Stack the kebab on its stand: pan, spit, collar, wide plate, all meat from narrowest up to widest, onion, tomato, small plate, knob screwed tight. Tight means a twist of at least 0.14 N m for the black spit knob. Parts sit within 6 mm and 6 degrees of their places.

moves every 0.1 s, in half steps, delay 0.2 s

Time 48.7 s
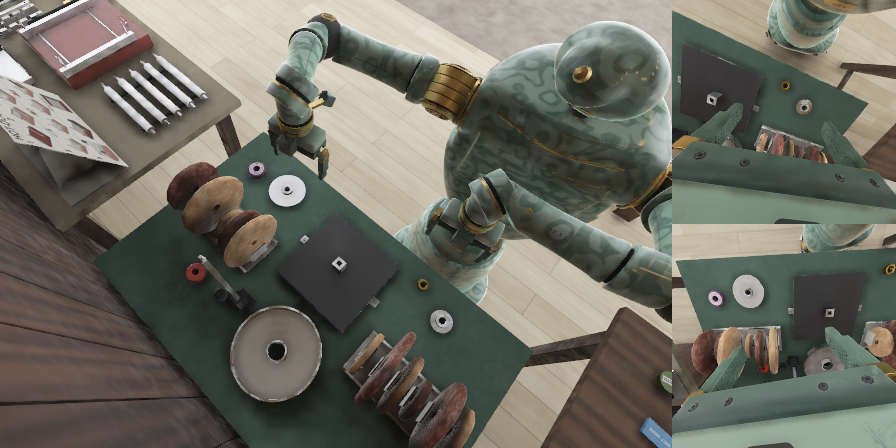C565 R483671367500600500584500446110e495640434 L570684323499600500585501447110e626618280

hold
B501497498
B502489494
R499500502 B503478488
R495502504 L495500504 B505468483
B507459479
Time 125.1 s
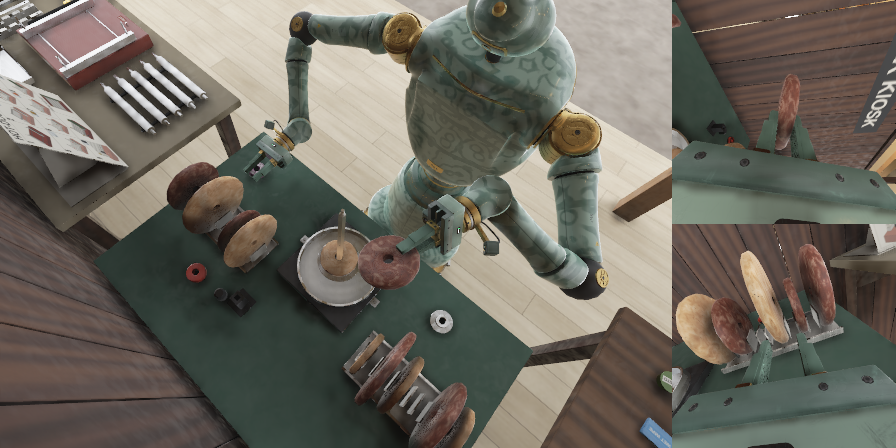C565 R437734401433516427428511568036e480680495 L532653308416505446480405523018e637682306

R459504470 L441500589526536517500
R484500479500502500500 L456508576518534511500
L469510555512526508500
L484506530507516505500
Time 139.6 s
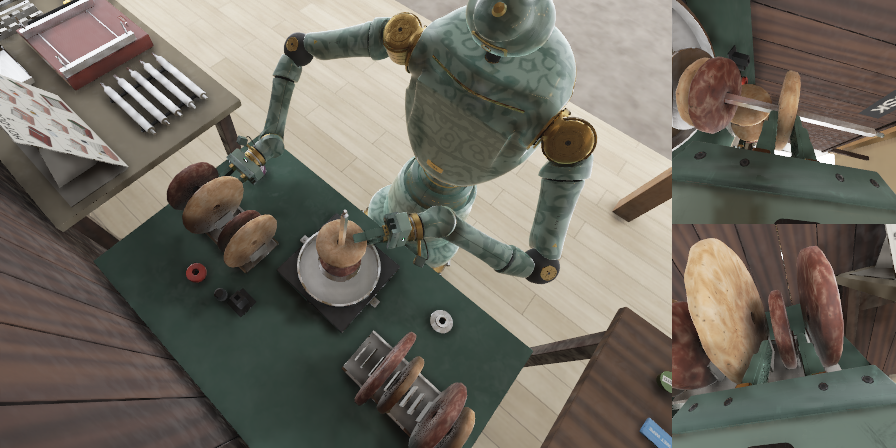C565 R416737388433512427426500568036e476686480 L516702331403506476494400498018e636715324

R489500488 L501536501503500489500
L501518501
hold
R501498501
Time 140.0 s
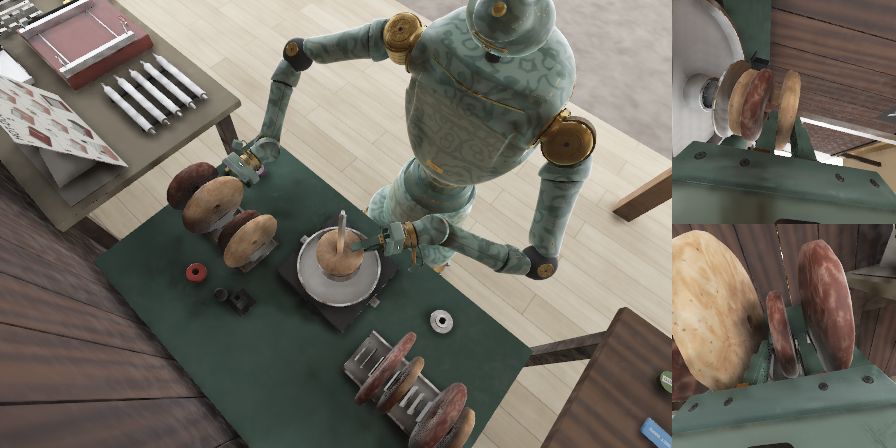C565 R414737385433512427426500568036e476687476 L516715331404513477487401497018e638718327

hold
R500500500500500500464 L500498500500500500510
hold
hold
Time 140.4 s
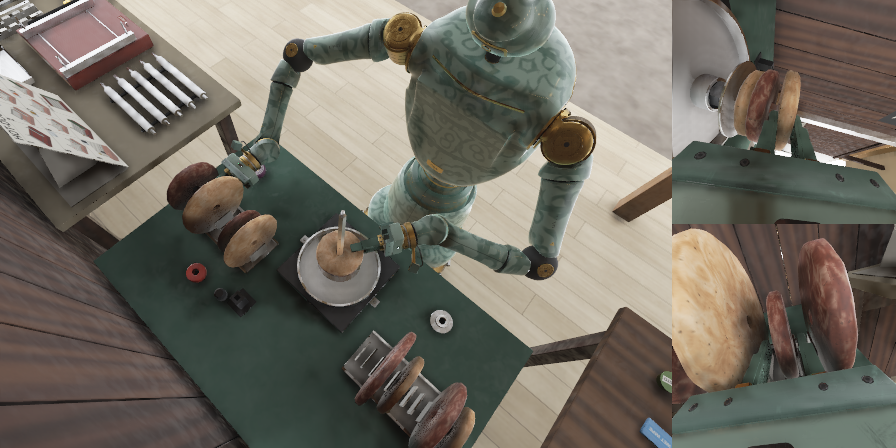C565 R413737384433512427427500568032e476687476 L516716331404514477486401497022e638718327

hold
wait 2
R507470505 L506498497503500489500
R511438512e493460534 L517498492507496475500
R513410515e494448541 L540498485508482471500
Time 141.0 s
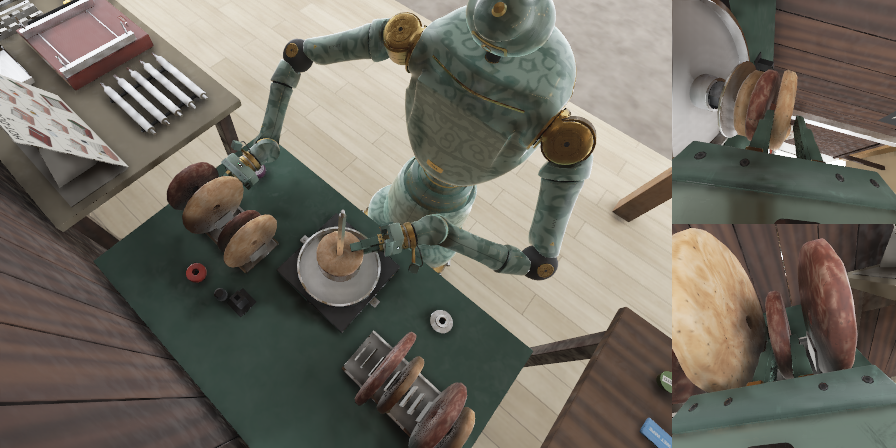C565 R413737384433512427427500568018e476687476 L516716331404514477486401497028e637718327

R516402515499498501500 L562500476508468471500
R515396516 L578500455505462476500
R515396516 L586502437499464482500
R516396515 L587512423482478481500
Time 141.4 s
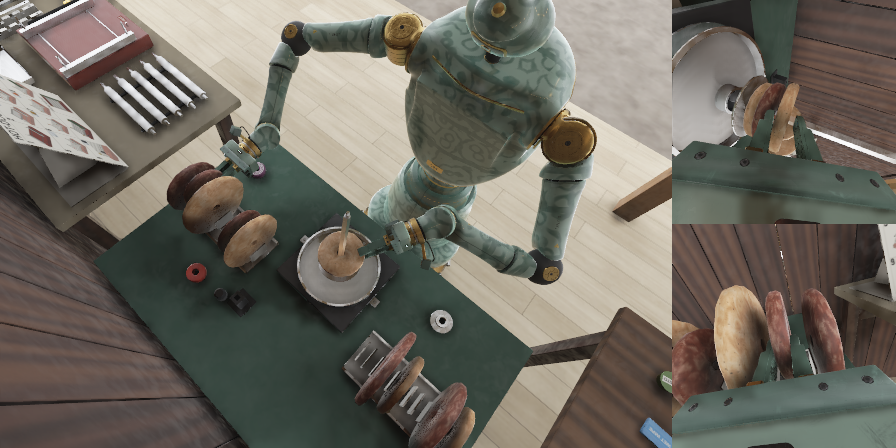C565 R416722387433513427426500568018e475677485 L524716328412534466468406487028e637714323

R516396515 L584520417464494479500
R517398509496498498500 L582522417456504475500e588438471
R521396502490496495500 L579522417454506474508e585432477
R527394491485494489500 L579522417454506474500
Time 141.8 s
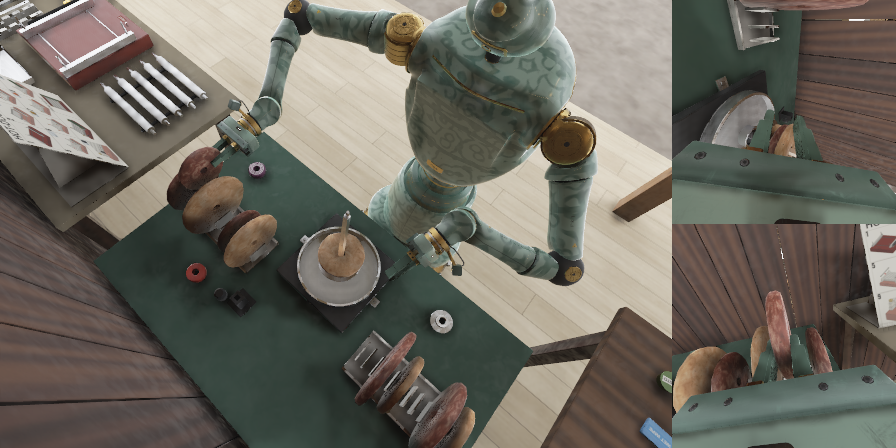C565 R419701391433513427426500568018e477668495 L542718312424540448457410493028e651709321

R531390480480494484500 L580522419453506472500
R538394465473492476500 L579522420454506474500
R543396452467488470500 L577522419456506473500
R552404444463488466500 L580522419456506473500
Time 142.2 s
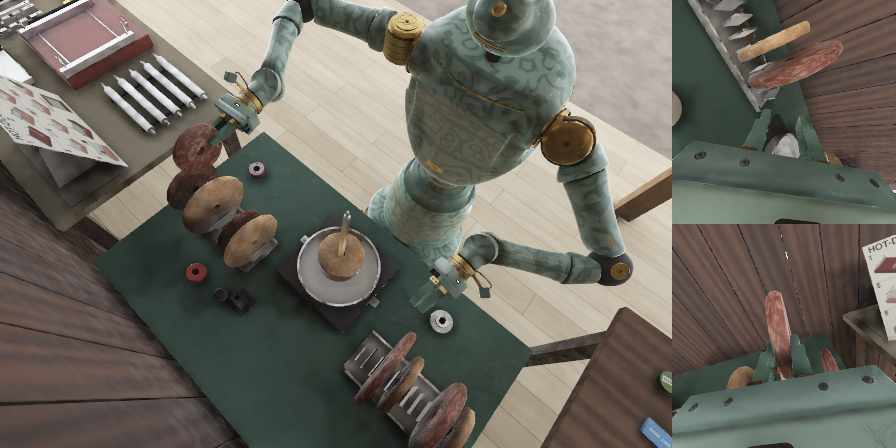C565 R425678389436512424425513565018e479663499 L559723295429535439440424526036e668696318

R562414443462490464500e485482465 L580518419454506474500
R573434447465492462500e486484467 L579520423454506474500
R584446447466492460500e485490457 L577520421454506474500
R597462446468494459500e482498451 L577520421454506474500
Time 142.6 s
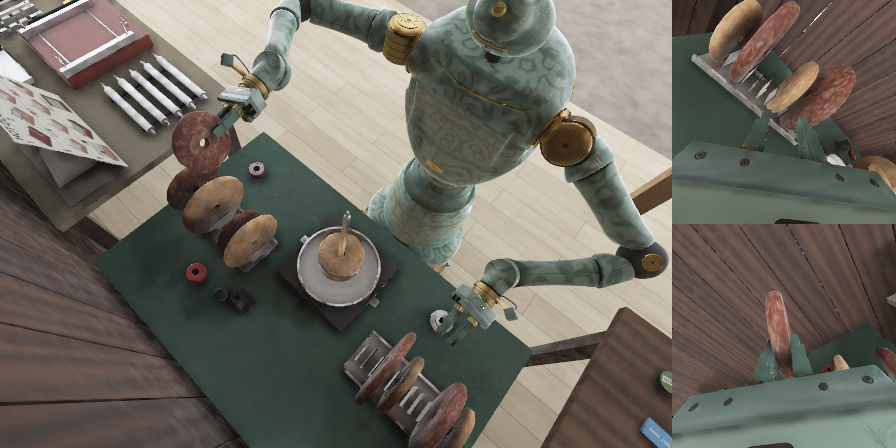C565 R435658377445506417428547551018e477659494 L576728277432527432429451550036e679686319

R607476448469496458500e481502444 L572518418456506475500
R610484451472496458500e483500434 L539518413463504480500
R613486451472496455500e484500423 L507516410471502483500
R611490450474494456500e487506412 L482512430483502491500
